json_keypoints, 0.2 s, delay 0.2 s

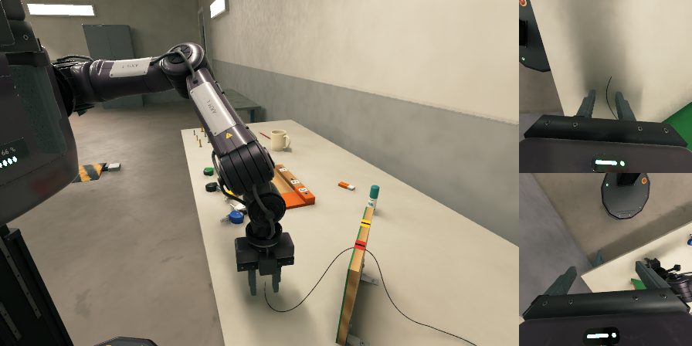R 369 -247 1238, 0 0 -100, 0 100 0, 110. L 548 11 852, 0 0 -100, 97 25 0, 37. Camera 581 -404 1312, -9 90 -42, 100 9 -1
{"right": {"points": [369.4, -247.6, 1358.4, 369.2, -312.3, 1238.2, 369.2, -182.3, 1238.5]}, "left": {"points": [548.1, 11.0, 971.8, 575.5, 18.4, 851.8, 520.7, 4.4, 851.8]}}

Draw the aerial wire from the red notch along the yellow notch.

{"left": {"points": [547.1, 14.8, 967.2, 571.7, 21.5, 847.2, 522.6, 8.9, 847.2]}}
